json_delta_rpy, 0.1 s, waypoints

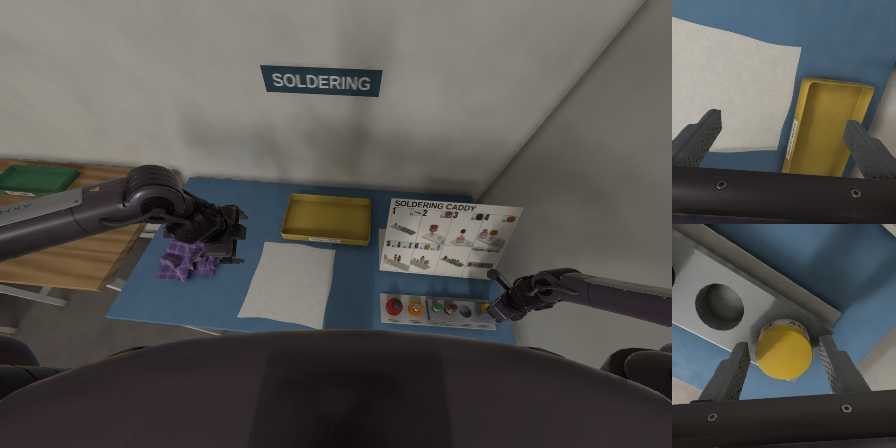R 283 -511 52, 0 0 -100, 54 -84 0, 62. L 419 258 307, 34 0 -94, 94 0 34, 110. Base. Head 0 57. Camera 125 -1 842, 54 0 -84, 0 -100 0

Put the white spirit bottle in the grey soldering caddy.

{"right": {"position": {"x": 0.2, "y": -0.1, "z": 55.6}, "rotation": {"roll": -0.2, "pitch": 0.1, "yaw": -0.1}, "grip": 0.57}, "left": {"position": {"x": -0.3, "y": 0.5, "z": 0.1}, "rotation": {"roll": -0.1, "pitch": 0.0, "yaw": 0.0}}, "base": {"forward": 0.0, "left": 0.2, "turn_left": 0.0}, "head": {"pan": 0.2, "tilt": -0.1}}
